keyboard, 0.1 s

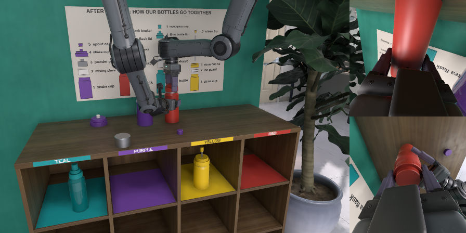R -17 277 1283, 0 100 -1, 39 -1 -92, 65. L -18 349 1281, 31 14 94, -95 0 31, 71. Base. Camera 1354, 0 32 95, 100 0 0

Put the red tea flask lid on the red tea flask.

R> z12 L> x10
